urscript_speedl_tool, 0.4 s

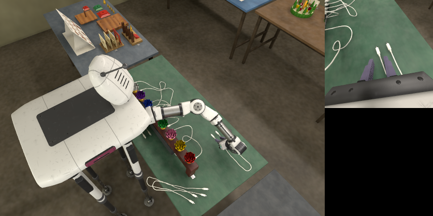R 363 1393 696, -32 71 62, 89 0 46, 28. Base. Camera 2248, -2 82 57, 100 2 0

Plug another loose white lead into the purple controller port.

speedl(in_tool([0.012, 0.003, 0.032, 0.05, 0.00, -0.06]), a=5)
rq_move(190)
set_base([0.000, 0.000, 0.000])
